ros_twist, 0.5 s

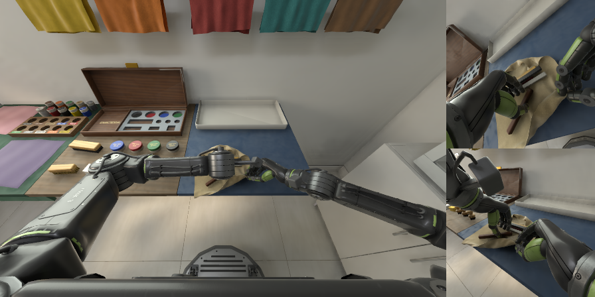R 386 -100 843, -1 68 -73, 95 24 21, 0, tips 16 46 121, 21 58 125, 4 54 124, -12 52 121, -28 55 109. L 427 -2 824, 2 0 -100, -100 -8 -2, 27, tips 15 -26 125, 21 -67 126, 4 -67 125, -13 -68 121, -28 -70 110. Base. Head 0 49. Camera 100 -2 1329, 66 0 -75, 0 -100 0

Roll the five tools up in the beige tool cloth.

right_twist: {linear: {x: 0.000, y: 0.000, z: 0.000}, angular: {x: 0.00, y: 0.00, z: 0.00}}
right_gripper: {position: 0.000}
right_thumb: {thumb_x: 0.000, thumb_y: 0.000, thumb_z: 0.000}
right_index: {index_x: 0.000, index_y: 0.000, index_z: 0.000}
right_middle: {middle_x: 0.000, middle_y: 0.000, middle_z: 0.000}
right_ring: {ring_x: 0.000, ring_y: 0.000, ring_z: 0.000}
right_little: {little_x: 0.000, little_y: 0.000, little_z: 0.000}
left_twist: {linear: {x: -0.004, y: 0.001, z: 0.017}, angular: {x: 0.01, y: 0.00, z: 0.05}}
left_gripper: {position: 0.027}
left_thumb: {thumb_x: 0.000, thumb_y: 0.000, thumb_z: 0.000}
left_index: {index_x: 0.000, index_y: -0.002, index_z: 0.000}
left_middle: {middle_x: 0.000, middle_y: -0.002, middle_z: 0.000}
left_ring: {ring_x: 0.000, ring_y: -0.002, ring_z: 0.000}
left_little: {little_x: 0.000, little_y: 0.000, little_z: 0.000}
cmd_vel: {linear: {x: 0.000, y: 0.000}, angular: {z: 0.000}}
head: {pan: 0.00, tilt: 0.00}
